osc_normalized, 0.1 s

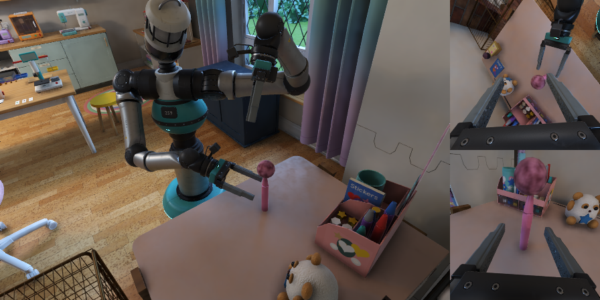R 329 362 87, 19 95 -25, 98 -19 1, 74. L 306 354 317, 51 -16 -84, -85 -20 -48, 80. Camera 890 441 645, -78 -22 -59, -22 97 -8

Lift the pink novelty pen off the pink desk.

[0.012, 0.045, -0.042, 0.000, 0.000, 0.000, -0.70, 0.004, -0.005, 0.003, 0.016, 0.014, -0.009, -1.00]
